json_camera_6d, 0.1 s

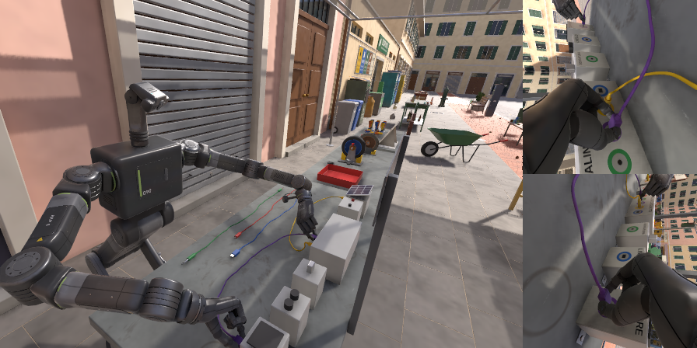R -56 395 601, 52 85 0, 51 -31 80, 6, tips 16 32 124, 15 60 126, 7 45 63, -10 43 56, -22 42 51. L 206 246 1003, 49 87 -4, 51 -25 82, 5, tips 14 -33 125, 16 -61 126, 7 -45 62, -10 -43 56, -22 -42 51. Base. Camera 653, 5 -92 -38
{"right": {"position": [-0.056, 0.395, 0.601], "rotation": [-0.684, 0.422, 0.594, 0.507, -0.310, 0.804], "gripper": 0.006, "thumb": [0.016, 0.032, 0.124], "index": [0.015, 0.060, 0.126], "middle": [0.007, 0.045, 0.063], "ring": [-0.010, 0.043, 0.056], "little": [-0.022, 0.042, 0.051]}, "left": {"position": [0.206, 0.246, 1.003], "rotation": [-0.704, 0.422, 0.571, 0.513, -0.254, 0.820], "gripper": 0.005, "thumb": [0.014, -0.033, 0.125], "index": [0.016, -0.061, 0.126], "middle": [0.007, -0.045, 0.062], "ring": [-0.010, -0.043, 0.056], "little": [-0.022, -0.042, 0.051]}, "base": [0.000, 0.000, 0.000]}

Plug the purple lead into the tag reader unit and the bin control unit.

{"right": {"position": [-0.052, 0.397, 0.599], "rotation": [-0.685, 0.423, 0.594, 0.506, -0.310, 0.805], "gripper": 0.000, "thumb": [0.016, 0.039, 0.122], "index": [0.017, 0.051, 0.123], "middle": [0.007, 0.045, 0.063], "ring": [-0.011, 0.043, 0.056], "little": [-0.021, 0.042, 0.051]}, "left": {"position": [0.211, 0.248, 1.001], "rotation": [-0.707, 0.424, 0.566, 0.511, -0.248, 0.823], "gripper": 0.000, "thumb": [0.015, -0.044, 0.121], "index": [0.017, -0.049, 0.122], "middle": [0.007, -0.046, 0.062], "ring": [-0.010, -0.043, 0.055], "little": [-0.021, -0.041, 0.051]}, "base": [0.000, 0.000, 0.000]}
